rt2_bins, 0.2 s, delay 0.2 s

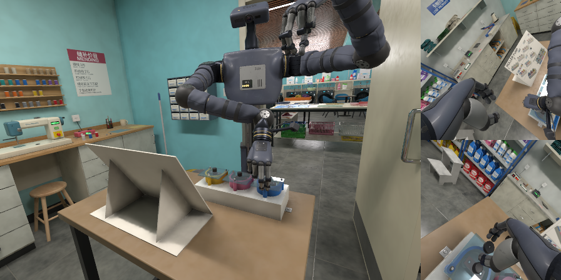R 540 27 112, 0 0 -100, 99 -15 0, 37, tips 22 21 124, 23 72 125, 7 73 126, -10 40 66, -21 40 59. L 570 100 502, 0 0 -100, -65 76 0, 25, tips 15 -27 124, 24 -67 125, 6 -66 125, -10 -40 66, -21 -39 59. Base. Camera 1137 -21 415, -95 -20 -25, -19 98 -7

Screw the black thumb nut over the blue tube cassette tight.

0 128 128 129 128 128 171 157 126 128 128 128 128 128 128 128 128 128 128 128 128 128 128 128 128 128 128 128 128 189 128 128 128 128 128 128 128 128 128 128 128 128 128 128 128 128 128 128
